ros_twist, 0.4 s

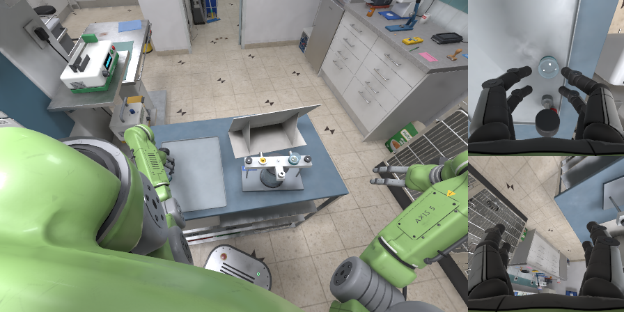R 493 -350 342, 41 -15 -90, 3 99 -15, 126, tips 18 -74 147, 18 74 147, -18 74 147, -18 -74 147. L 332 492 80, 0 -1 -100, -53 85 -1, 46, tips 19 31 147, 18 -31 146, -18 -32 146, -18 31 146. Base. Head 23 57. Camera 96 29 829, 50 21 -84, 39 -92 0

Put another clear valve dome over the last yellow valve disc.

right_twist: {linear: {x: 0.000, y: 0.000, z: 0.000}, angular: {x: 0.00, y: 0.00, z: 0.00}}
right_gripper: {position: 0.126}
right_thumb: {thumb_x: 0.000, thumb_y: 0.000, thumb_z: 0.000}
right_index: {index_x: 0.000, index_y: 0.000, index_z: 0.000}
right_middle: {middle_x: 0.000, middle_y: 0.000, middle_z: 0.000}
right_ring: {ring_x: 0.000, ring_y: 0.000, ring_z: 0.000}
left_twist: {linear: {x: -0.009, y: 0.009, z: -0.017}, angular: {x: 0.00, y: 0.00, z: 0.00}}
left_gripper: {position: 0.046}
left_thumb: {thumb_x: 0.000, thumb_y: 0.000, thumb_z: 0.000}
left_index: {index_x: 0.000, index_y: 0.000, index_z: 0.000}
left_middle: {middle_x: 0.000, middle_y: 0.000, middle_z: 0.000}
left_ring: {ring_x: 0.000, ring_y: 0.000, ring_z: 0.000}
cmd_vel: {linear: {x: 0.000, y: 0.000}, angular: {z: 0.000}}
head: {pan: 0.00, tilt: 0.00}
